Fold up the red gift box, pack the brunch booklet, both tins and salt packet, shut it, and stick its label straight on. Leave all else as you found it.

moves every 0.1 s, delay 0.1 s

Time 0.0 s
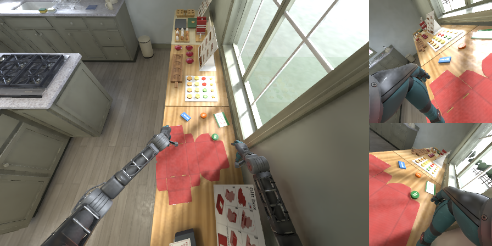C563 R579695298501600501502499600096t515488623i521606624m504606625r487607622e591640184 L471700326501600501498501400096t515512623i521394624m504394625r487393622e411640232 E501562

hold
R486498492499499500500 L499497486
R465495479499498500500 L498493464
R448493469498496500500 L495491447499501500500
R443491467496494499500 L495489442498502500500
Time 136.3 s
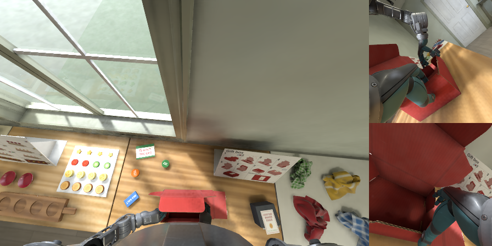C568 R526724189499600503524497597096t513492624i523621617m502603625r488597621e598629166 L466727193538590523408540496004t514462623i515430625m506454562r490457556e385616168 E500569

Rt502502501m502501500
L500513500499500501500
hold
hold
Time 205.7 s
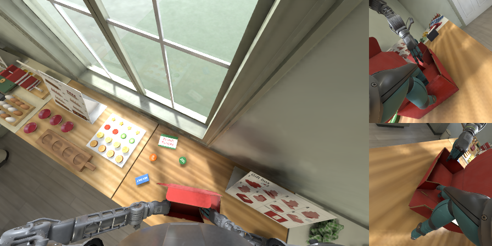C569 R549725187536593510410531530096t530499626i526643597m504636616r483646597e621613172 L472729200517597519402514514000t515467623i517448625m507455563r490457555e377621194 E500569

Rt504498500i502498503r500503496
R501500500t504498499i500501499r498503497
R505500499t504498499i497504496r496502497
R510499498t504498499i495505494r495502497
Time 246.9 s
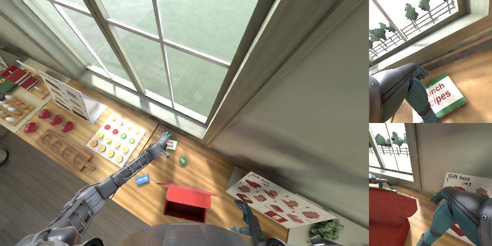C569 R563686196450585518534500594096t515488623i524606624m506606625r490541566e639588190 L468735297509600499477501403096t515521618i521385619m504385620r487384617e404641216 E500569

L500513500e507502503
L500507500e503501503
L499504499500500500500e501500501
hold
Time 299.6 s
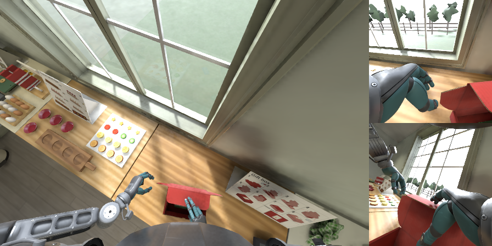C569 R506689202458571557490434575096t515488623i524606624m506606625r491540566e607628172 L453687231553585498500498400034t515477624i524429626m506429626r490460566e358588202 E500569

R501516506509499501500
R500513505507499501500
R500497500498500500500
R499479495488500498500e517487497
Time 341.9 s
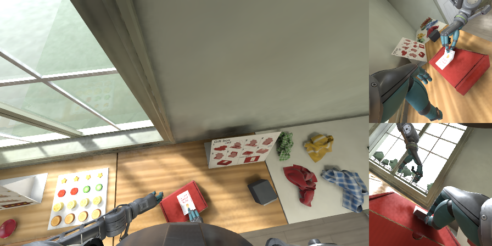C569 R509714197469577555467437570001t517534624i516555626m506544564r490543556e593627165 L456696216496599513405500469078t515500625i523407626m506407625r490460566e365593183 E500569

R498502505488497489500t499460498i499526500m500500503r500497507
R498502505483498488500t498456496i499527500m500500507r500498506e511487490
R499504503479499488500t498455495i500517500r500499504e506486486
R500507502478500488500t496458493m500500505
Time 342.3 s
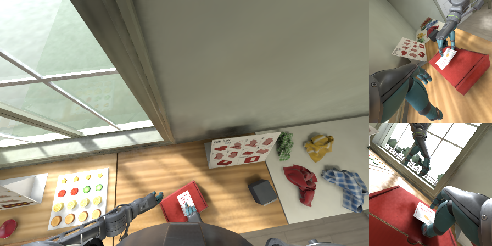C569 R506716199479590539457456579033t517516624i515585626m506544571r490540564e595626161 L455698216496599513405500469078t515500625i523407626m506407625r490460566e365596183 E500569

R501509500479500488500t498462493m500500502r500500502
R501509503481500489500t499473493e481489477
R500506503483500490500t503484495m500500501e480494483
R497500505485500491500t503496499
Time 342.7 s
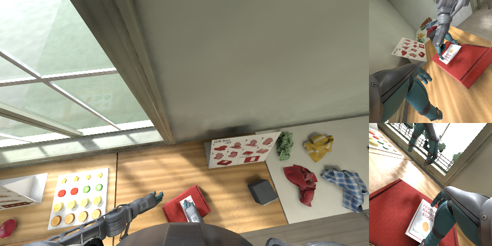C569 R508716199495599509453490587073t514478618i515590626m506543574r490540566e592617152 L456696216496599513405500469078t515500625i523407626m506407625r490460566e365594183 E500569

R498499503489499494500t504502501
R500500500493499497500t501511505
R501502498t499521507i501496500m500500499r500500499
R501503497t498524507i501491500m500500497r500500497
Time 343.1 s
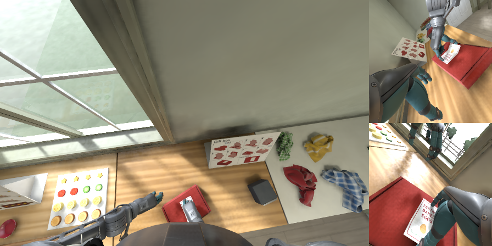C569 R507715200502600495451505587070t517482620i514590626m506544574r490540566e588617150 L456696216496599513405500469078t515500625i523407626m506407625r490460566e365593183 E500569

R502503496t499521504i501488500
R503503494t499514501i501488500m500500497r500500497
R503503495t500509500m500500497r500500497
R503503495t500506499i501496500m500500497r500500497
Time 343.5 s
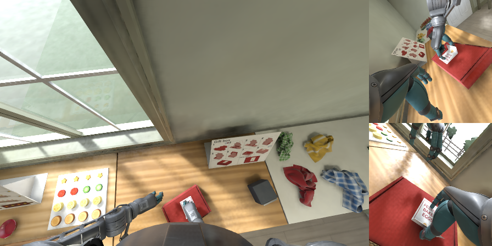C569 R507715199502600495452505587040t515508626i515581625m506544571r490540562e588617150 L456696216496599513405500469078t515500625i523407626m506407625r490460566e365593183 E500569

R503503495t500503499i500501500m500500497r500500497
R504503495t500500499i500503500m500500497r500501497
R503503495t500497500i500503501r500501499
R503503496t500496500i500503500m500501500
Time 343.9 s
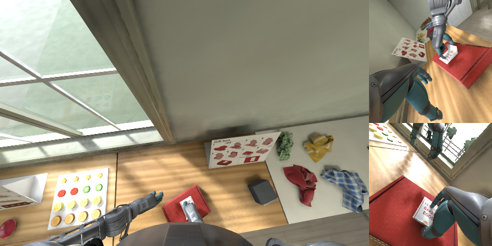C569 R508715198502600495451505587038t515511625i515584625m506544567r490541559e589616149 L456696216496599513405500469078t515500625i523407626m506407625r490460566e365593183 E500569

R503504496500500499500t500496500m500500502r500501502
R503504496i500502500m500500503r500500503
Rt500498500m500499503r500500503
Rm500500503r500499503
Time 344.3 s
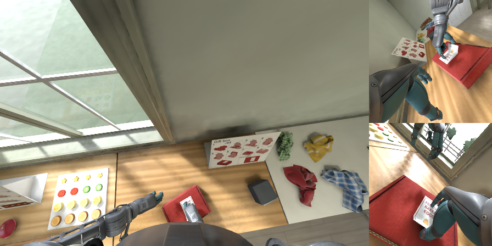C569 R508716197502600496451504587044t515507625i515588625m506544569r490541561e589615149 L456696216496599513405500469078t515500625i523407626m506407625r490460566e365593183 E500569

hold
Rt500499500m500500502r500500502
Rt499495500i501500500r500500501
Rt498495500i501500500
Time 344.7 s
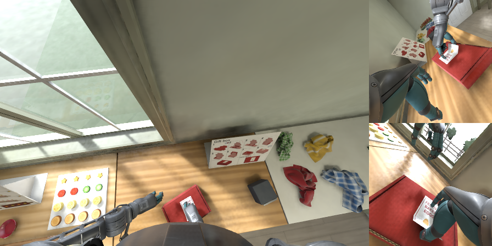C569 R508715196502600496451504587046t515505625i515588625m506544572r490541564e589615149 L456696216496599513405500469078t515500625i523407626m506407625r490460566e365593183 E500569

Rt498495500i500500501
Rt499495500i499500500
Rt499495500i499500500
Rt499495500i500500499
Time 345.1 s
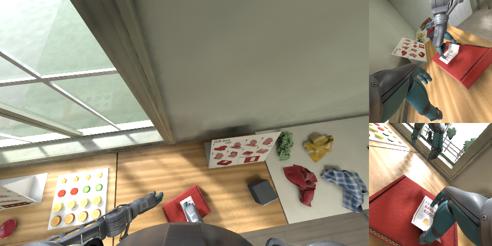C569 R508715196502600496451504587053t513498625i515589626m506543572r490540564e589615149 L456696216496599513405500469078t515500625i523407626m506407625r490460566e365593183 E500569

R502503499t499494499
Rt499491497
Rt499490497i500499501
Ri500499501
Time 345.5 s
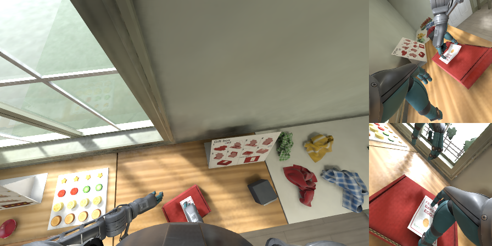C569 R509716196502600496451505587064t512487622i515589625m506543572r490540564e589615149 L456696216496599513405500469078t515500625i523407626m506407625r490460566e365593183 E500569

hold
hold
R504497496e507498502
R507491492e516497506
R510492485e520496508
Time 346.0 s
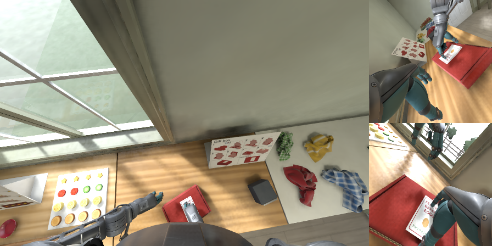C569 R509715196502600496451505587067t511484621i515589626m506543572r490540564e590615149 L456696216496599513405500469078t515500625i523407626m506407625r490460566e365593183 E500569

R511499481e518497508
R508507485e509500505
R503512494
R500509499
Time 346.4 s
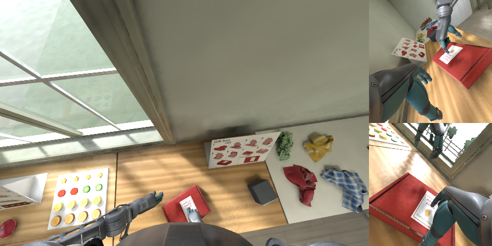C569 R513714189503600495451505587067t511484621i515588626m506543572r490540564e597614152 L456696216496599513405500469078t515500625i523407626m506407625r490460566e365594183 E500569

R500502500
R502494498
R503487496
R507488487e514494505
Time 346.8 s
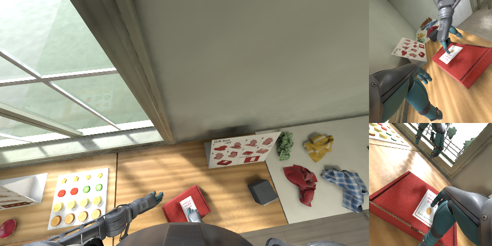C569 R513715189503600496452505587067t511484621i515588626m506543572r490540564e597614152 L456696216496599513405500469078t515500625i523407626m506407625r490460566e365593183 E500569

R511495479e516494507
R511502482e510496504
R507507487
R503511493
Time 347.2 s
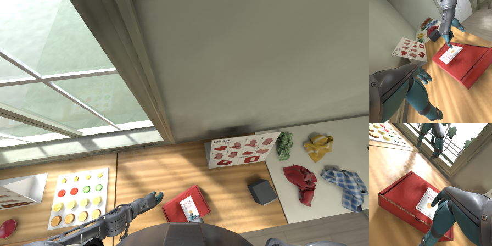C569 R516714181503600495452505587067t511484621i515588626m506543572r490540564e601614153 L455698216496599513405500469078t515500625i523407626m506407625r490460566e364596183 E500569

R501513497
R500509500
hold
hold
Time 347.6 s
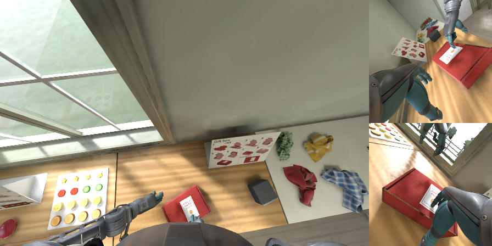C569 R518716180502600496452505587067t511484621i514588626m506543572r490540564e601612154 L456696216496599513405500469078t515500625i523407626m506407625r490460566e365593183 E500569

R501491500t504514503i501510499m500500502r500500502
R503480501i501512499e513493504
R512473502i500507500e524490512
R522472504i500500501e533487520
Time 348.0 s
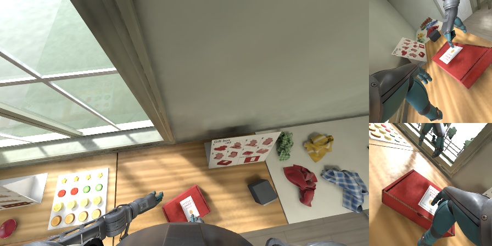C569 R518712180503600495452505587060t514495624i515596625m506543574r490540566e604611154 L456696216496599513405500469078t515500625i523407626m506407625r490460566e365593183 E500569

R530471504e537483524
R533471505i500498500e539480529
R535471506e538476532
R534473506e532474528
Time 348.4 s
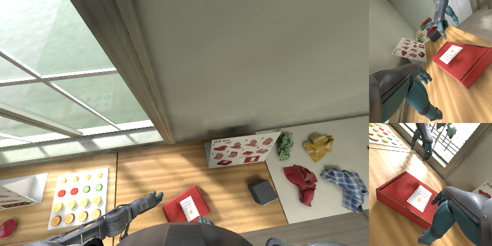C569 R530699182503600495451506587057t515498624i515596626m506543574r490540566e620604165 L456696216496599513405500469078t515500625i523407626m506407625r490460566e365593183 E500569

R521484503
R507495501
hold
hold
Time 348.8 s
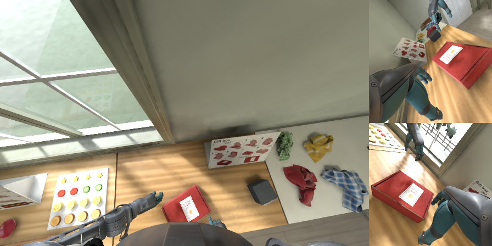C569 R539691184503600495451506587057t515498624i515596625m506543574r490540566e629596172 L456696216496599513405500469078t515500625i523407626m506407625r490460566e365593183 E500569

hold
hold
hold
hold
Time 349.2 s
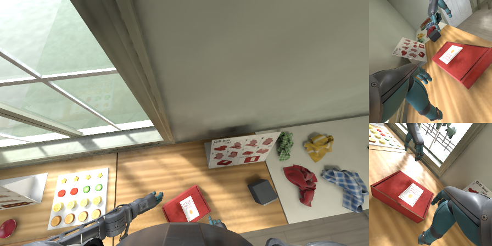C569 R539692184503600495451505587057t515498624i515596625m506543574r490540566e629596172 L456696216496599513405500469078t515500625i523407626m506407625r490460566e365593183 E500569

hold
hold
hold
hold
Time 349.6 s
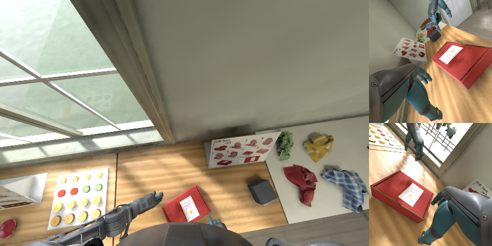C569 R539692184503600495451505587057t515498624i515596625m506543574r490540566e629596172 L456696216496599513405500469078t515500625i523407626m506407625r490460566e365593183 E500569

hold
hold
hold
hold
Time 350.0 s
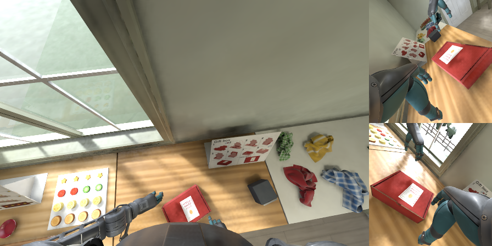C569 R539692184503600495451505587057t515498624i515596625m506543574r490540566e629596172 L456696216496599513405500469078t515500625i523407626m506407625r490460566e365593183 E500569

done
